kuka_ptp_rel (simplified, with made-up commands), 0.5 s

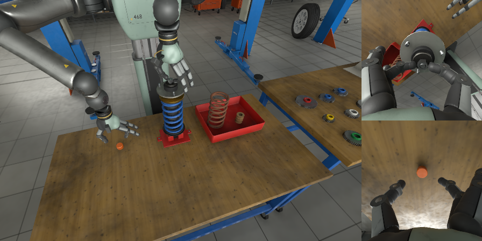R joints 88 50 -122 110 -58 -13 56, 430 -280 76, 0 0 -100, -1 100 0, 71, tips 0 -46 145, 23 103 129, 0 43 147, -23 102 129. L joints 136 3 -129 112 -41 31 -123, 446 0 336, -1 0 -100, -76 -65 0, 23, tips 0 22 129, 23 -80 144, 0 -18 131, -23 -79 144. Torso joints 770. Base. Camera 990 -126 686, -67 20 -72, 30 95 -2

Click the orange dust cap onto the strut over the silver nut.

R: PTP_REL {A1 -0.08, A2 -0.03, A3 -0.03, A4 -0.07, A5 0.08, A6 -0.03, A7 -0.05}
R: GRIP(71.1)
L: PTP_REL {A1 -6.17, A2 3.75, A3 7.40, A4 -0.79, A5 -10.86, A6 -2.79, A7 59.07}
L: GRIP(29.7)
L: SET_thumb({thumb_x 0.0, thumb_y -0.8, thumb_z -0.1})
L: SET_index({index_x 0.0, index_y -16.1, index_z -10.6})
L: SET_middle({middle_x 0.0, middle_y -1.3, middle_z -0.4})
L: SET_ring({ring_x 0.0, ring_y -17.3, ring_z -11.8})
